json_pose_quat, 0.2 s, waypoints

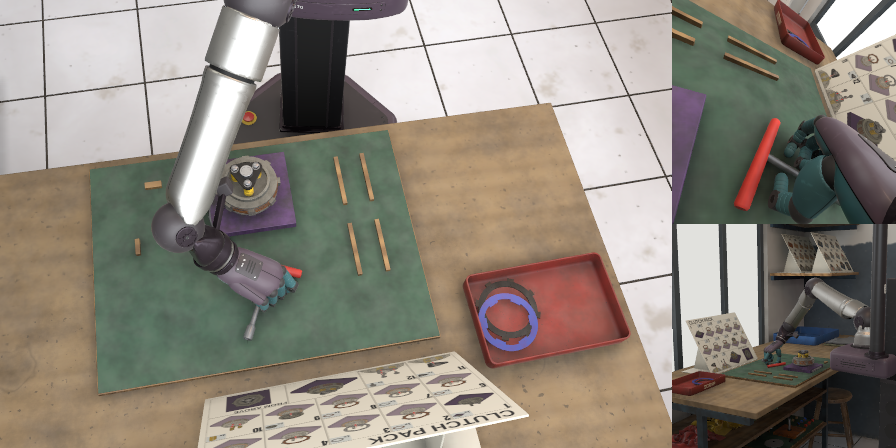R 654 -77 828, 1 4 -100, 29 96 4, 11, tips 17 29 106, 18 66 108, 7 43 74, -10 40 65, -21 39 60. Base. Camera 1056 -9 1949, -42 4 -90, 0 100 4
{"arm": {"position": [0.654, -0.077, 0.828], "rotation": [0.000, 0.149, 0.989, 0.019], "gripper": 0.011, "thumb": [0.017, 0.029, 0.106], "index": [0.018, 0.066, 0.108], "middle": [0.007, 0.043, 0.074], "ring": [-0.010, 0.040, 0.065], "little": [-0.021, 0.039, 0.060]}, "base": [0.000, 0.000, 0.000]}

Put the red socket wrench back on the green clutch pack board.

{"arm": {"position": [0.654, -0.077, 0.831], "thumb": [0.017, 0.028, 0.106], "ring": [-0.010, 0.040, 0.066]}}
